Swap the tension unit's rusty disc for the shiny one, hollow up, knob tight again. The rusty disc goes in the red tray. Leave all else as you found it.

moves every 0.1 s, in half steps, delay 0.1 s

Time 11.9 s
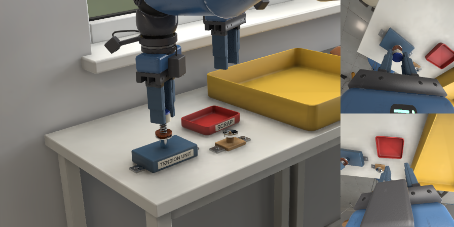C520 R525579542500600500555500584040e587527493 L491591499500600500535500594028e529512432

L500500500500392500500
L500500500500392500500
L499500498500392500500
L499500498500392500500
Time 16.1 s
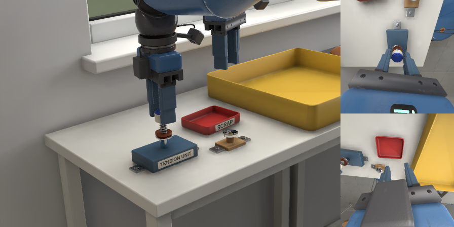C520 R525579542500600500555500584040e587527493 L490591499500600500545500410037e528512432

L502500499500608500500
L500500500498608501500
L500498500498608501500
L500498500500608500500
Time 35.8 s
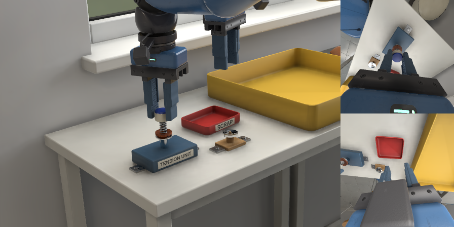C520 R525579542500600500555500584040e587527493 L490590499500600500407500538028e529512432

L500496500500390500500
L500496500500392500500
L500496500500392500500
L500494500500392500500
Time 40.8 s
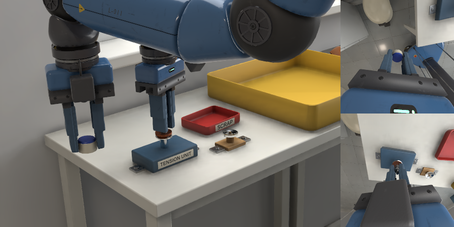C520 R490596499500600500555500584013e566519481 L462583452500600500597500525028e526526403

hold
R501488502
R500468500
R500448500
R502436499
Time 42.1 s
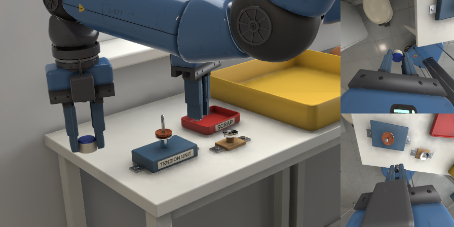C520 R508589491500600500555500584013e587530475 L462583452500600500597500525028e526526403

R506578498
R500562500
R500542500
R502528499
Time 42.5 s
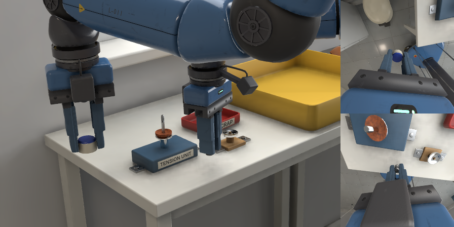C520 R511606490500600500555500584013e588531475 L462583452500600500597500525028e526526403

R502514499
R500504500
R500500500
hold
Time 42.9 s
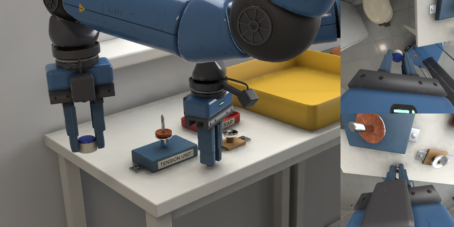C520 R512610490500600500555500584013e588531475 L462583452500600500597500525028e526526403

hold
R500500500500500500531
hold
hold
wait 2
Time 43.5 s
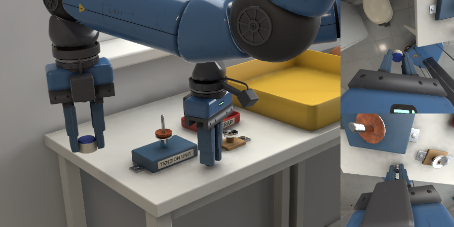C520 R512610490500600500555500584014e588531475 L462583452500600500597500525028e526526403

hold
hold
hold
R500488500
R500470500
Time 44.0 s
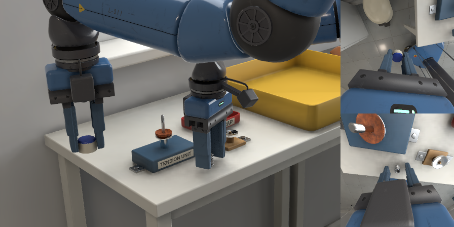C520 R512610490500600500555500584044e587531475 L462583452500600500597500525028e526526403

R500446500
R500424500
R491416504
R474422512
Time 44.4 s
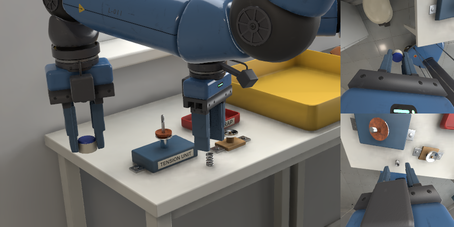C520 R511599490499600500555500584044e590531475 L462583452500600500597500525028e526526403

R449444522
R424470532
R418492535
R432510529
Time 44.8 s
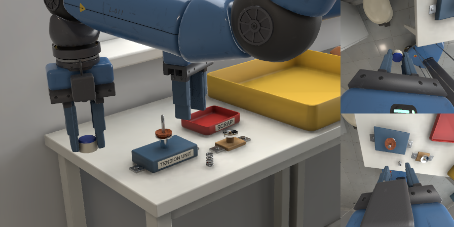C520 R501586495500600500555500584044e579527477 L462583452500600500597500525028e526526403

R457528520
R480542510
R494548502
R500542500
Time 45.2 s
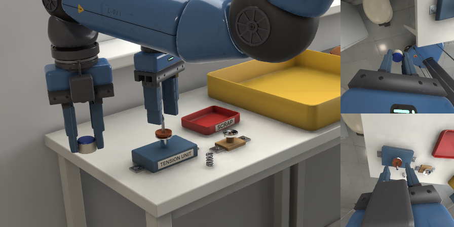C520 R490592499500600500555500584044e567520481 L462583452500600500597500525028e526526403

R502528499
R500512500
hold
R500500500
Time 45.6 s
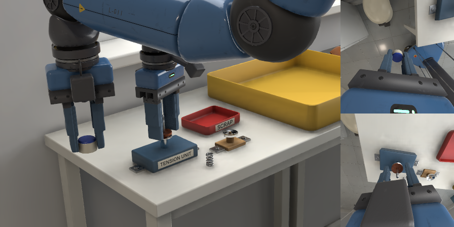C520 R490599499500600500555500584044e565518481 L462583452500600500597500525028e526526403

R502500499
R502500499500500500460
R500498500500500500460
R500498500500500500460
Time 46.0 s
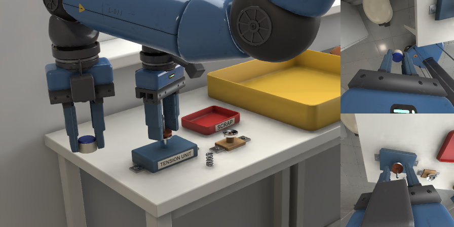C520 R490599499500600500555500584044e565518481 L462583452500600500597500525028e526526403

hold
hold
R500500500500500500469
hold
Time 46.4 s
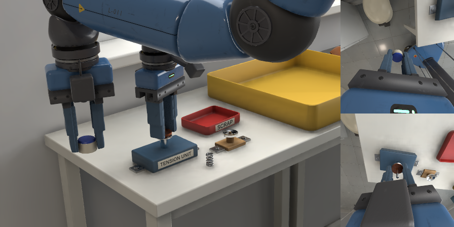C520 R490599499500600500555500584030e565518481 L462583452500600500597500525028e526526403

hold
R500488500
R500470500
R502452499
R502438499
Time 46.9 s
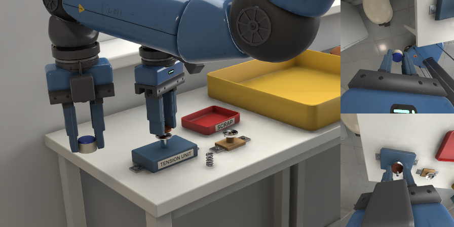C520 R490596499500600500555500584030e566519481 L462583452500600500597500525028e526526403

R504438502
R507446510
R516464528
R529490548
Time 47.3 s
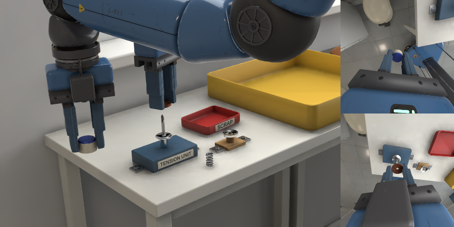C520 R491583500500600500555500584030e569521481 L462583452500600500597500525028e526526403

R542510569
R551518584
R557518592
R559518594
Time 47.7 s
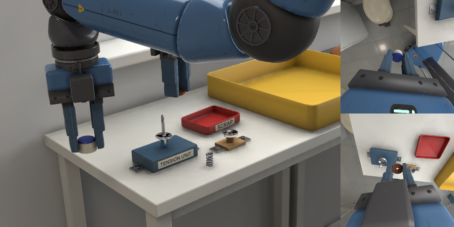C520 R499583514500600500555500584030e574523486 L462583452500600500597500525028e526526403

R555524589
R551536580
R540550565
R527564545
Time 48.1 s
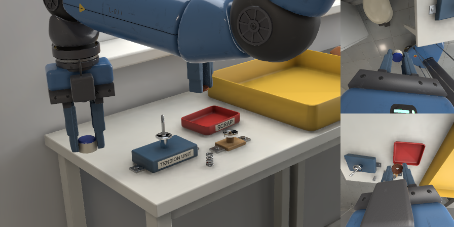C520 R511589534500600499555501584030e579524492 L462583452500600500597500525028e526526403

R515564524
R504550509
R501532502
hold
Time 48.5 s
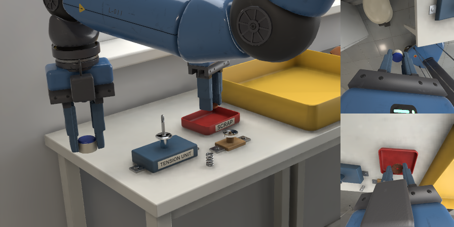C520 R515602541500600500555500584030e578522496 L462583452500600500597500525028e526526403

hold
hold
hold
R500516500
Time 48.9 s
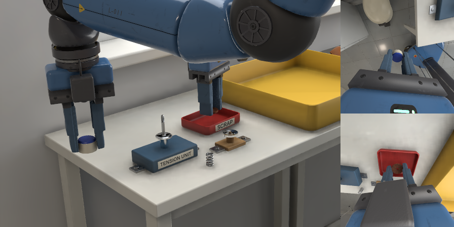C520 R515604540500600500555500584030e578522496 L462583452500600500597500525028e526526403

R500532500
R500530500
R500522500
hold
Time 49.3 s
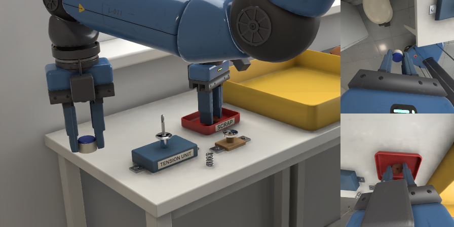C520 R515609540500600500555500584030e576521498 L462583452500600500597500525028e526526403

R500502500
hold
hold
R502500499500500500515
hold
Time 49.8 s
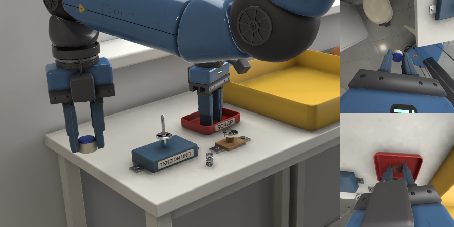C520 R515611541500600500555500584030e575520498 L462583452500600500597500525028e526526403

hold
hold
R500496500
R498478501
